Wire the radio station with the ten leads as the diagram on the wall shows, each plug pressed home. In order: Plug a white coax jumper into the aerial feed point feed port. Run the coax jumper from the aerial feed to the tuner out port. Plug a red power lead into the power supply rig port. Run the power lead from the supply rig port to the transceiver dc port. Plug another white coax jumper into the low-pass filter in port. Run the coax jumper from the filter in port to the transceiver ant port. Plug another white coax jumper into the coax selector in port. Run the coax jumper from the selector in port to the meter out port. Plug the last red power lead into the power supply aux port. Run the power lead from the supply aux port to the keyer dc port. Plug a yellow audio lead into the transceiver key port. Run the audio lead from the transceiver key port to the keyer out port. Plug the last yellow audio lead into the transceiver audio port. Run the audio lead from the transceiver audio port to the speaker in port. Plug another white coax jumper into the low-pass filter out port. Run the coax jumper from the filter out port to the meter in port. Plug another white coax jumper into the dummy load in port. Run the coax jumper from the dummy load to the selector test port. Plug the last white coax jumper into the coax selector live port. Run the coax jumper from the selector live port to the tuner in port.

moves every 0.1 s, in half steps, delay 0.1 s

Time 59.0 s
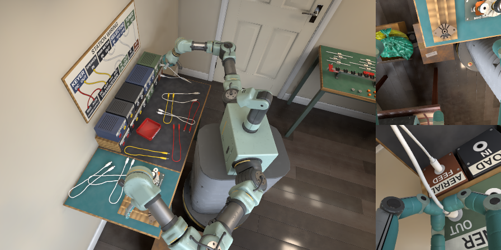C556 R480769554453587516413457477000t500500630i510503629m492503630e575713526 L474720306500600500496500600142t500582647i571459647m429459647e522684261

R470494502t500521481i474487475
R470490499t500521482i474490474
R471488496
R501496497500500500500t500521481i474490473m522488475
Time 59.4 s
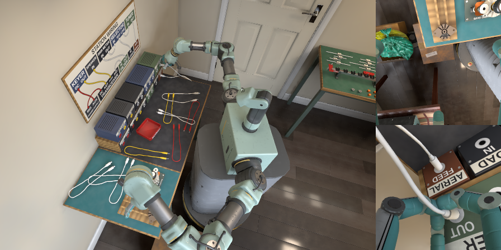C556 R479769555453587516413457477000t500500630i509500630m492503630e573713526 L474720307500600500496500600142t500582647i571459647m429459647e522684261

hold
Rm523488475
hold
Rm523487474
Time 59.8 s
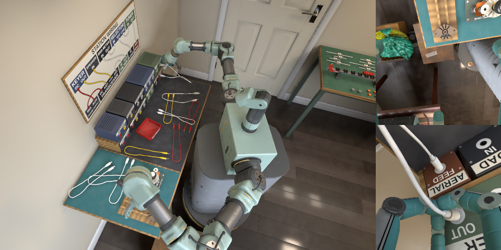C556 R479770555453587516413457477000t500501631i509501630m492504630e574712526 L473720306500600500496500600142t500582647i571459647m429459647e522684261

hold
hold
hold
R490490494
